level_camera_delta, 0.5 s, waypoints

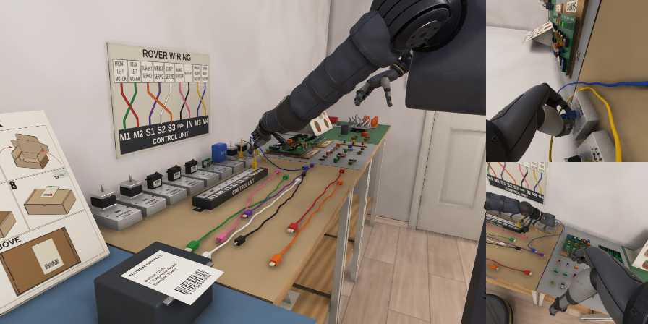R 493 87 1246, -19 94 -28, -84 0 55, 96, tips 15 -12 123, 21 106 124, 4 106 125, -13 107 122, -28 104 102. L 43 289 1305, -60 70 38, -47 7 -88, 3, tips 15 -34 124, 16 -58 125, 7 -45 62, -11 -43 56, -22 -42 51. Base. Camera 335, 0 25 97, 100 -2 0

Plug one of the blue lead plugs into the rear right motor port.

R499500501500500500500 L499497500498500500497t506485495i504520492m500500500r500500500l500500500 B500500500
